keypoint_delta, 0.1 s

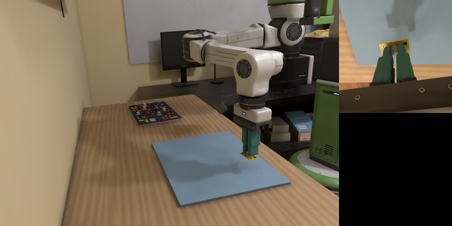R 199 340 671, 0 100 -1, -39 1 92, 11. Base. Camera 404, -2 32 95, 100 6 0

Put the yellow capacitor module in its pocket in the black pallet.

R470497547498501503502500495 B500500500
